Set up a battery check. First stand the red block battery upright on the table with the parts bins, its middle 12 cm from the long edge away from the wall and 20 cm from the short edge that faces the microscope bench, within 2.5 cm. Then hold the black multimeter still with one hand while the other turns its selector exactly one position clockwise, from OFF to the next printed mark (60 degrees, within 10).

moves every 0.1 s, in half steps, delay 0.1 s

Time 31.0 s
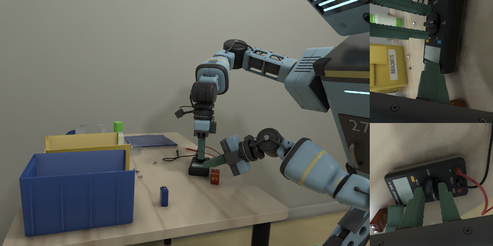C510 R516569478500600500511500599022e547479540 L518571462418546535542589482000e615563389

R500512500
R500512502
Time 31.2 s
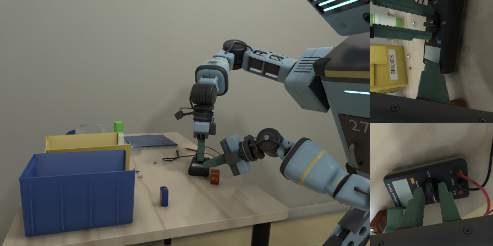C510 R516570478500600500511500599022e547480539 L518571462418546535542589482000e615563389

R500512502
R500500500
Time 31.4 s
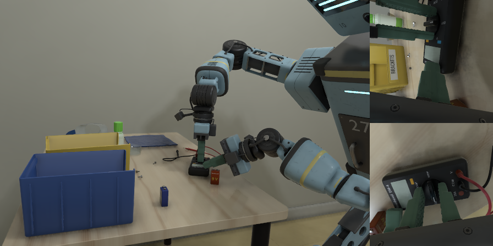C510 R516571478500600500511500599022e547480539 L518571462418546535542589482000e615563389

hold
hold
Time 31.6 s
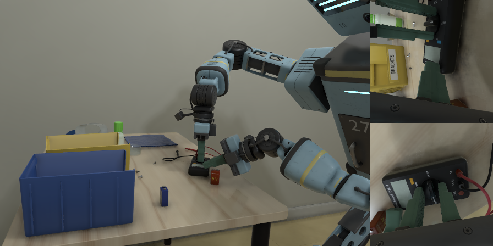C510 R516571478500600500511500599022e547480539 L518571462418546535542589482000e615563389

hold
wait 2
R498500502500500500478
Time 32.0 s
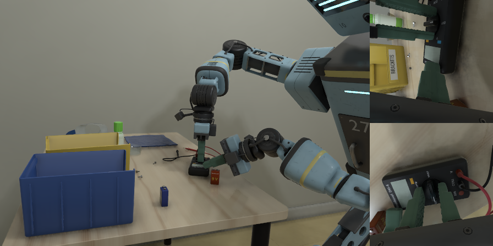C510 R516571478500600500511500599022e547480539 L518571462418546535542589482000e615563389

hold
hold
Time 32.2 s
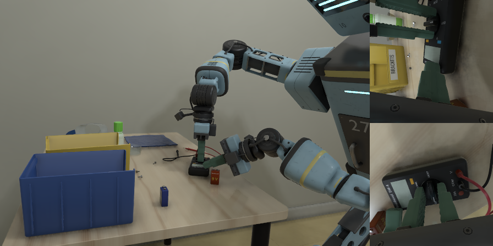C510 R516571478500600500511500599012e547480539 L518571462418546535542589482000e615563389

hold
R498500498500504500500
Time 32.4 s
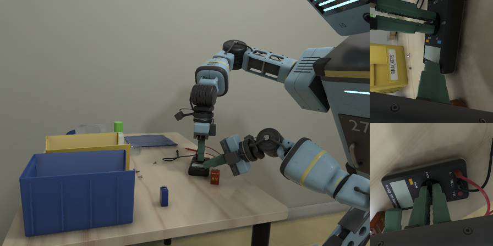C510 R516571478500600500511500599006e547480539 L518571462418546535542589482000e615563389

R498500498500518500500
R498500498500538500500
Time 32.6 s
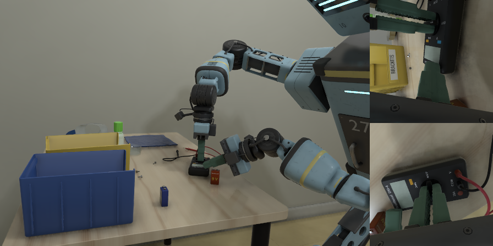C510 R516571478500600500514500599006e547480539 L518571462418546535542589482000e615563389

R500500498500564500500
R500500498500586500500
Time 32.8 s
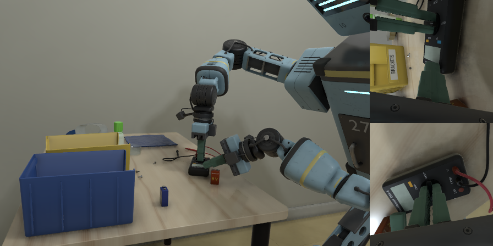C510 R516571478500600500531500595006e547480539 L518571462418546535542589482000e615563389

R500500498500594500500
R500500498500592500500
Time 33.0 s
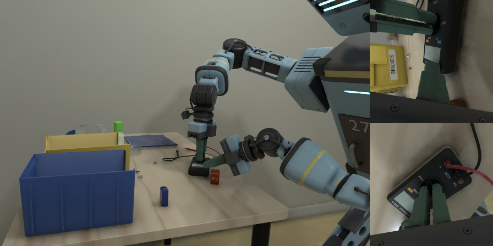C510 R516571478500600500560500580006e547479538 L518571462418546535542589482000e615563389

R500500498498576500500
R500500498498554500500
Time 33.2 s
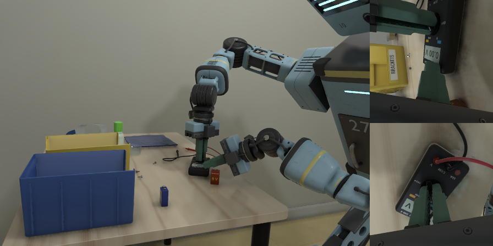C510 R515571478500600500583500556006e547478538 L518571462418546535542589482000e615563389

R500500498500530500500
hold
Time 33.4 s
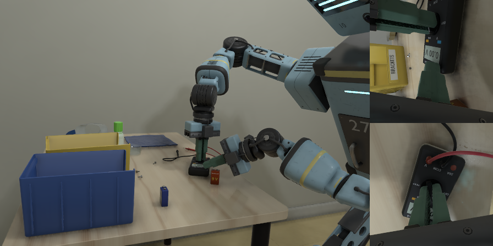C510 R515571478499600500591500542006e547477538 L518571462418546535542589482000e615563389

hold
hold
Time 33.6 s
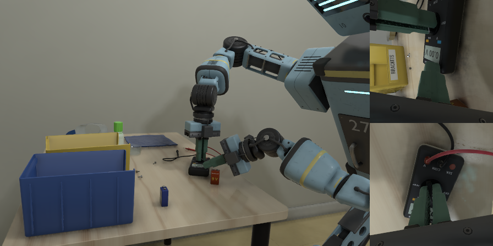C510 R516571478499600500592500540006e547477537 L518571462418546535542589482000e615563389

R500500500
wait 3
R500500500500500500516
hold
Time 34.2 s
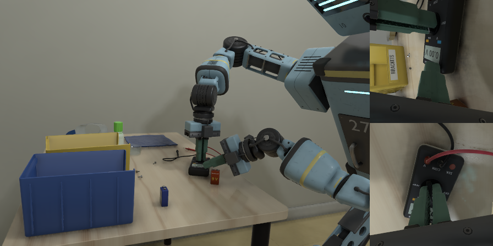C510 R516571478499600500592500540009e547477537 L518571462418546535542589482000e615563389

hold
hold
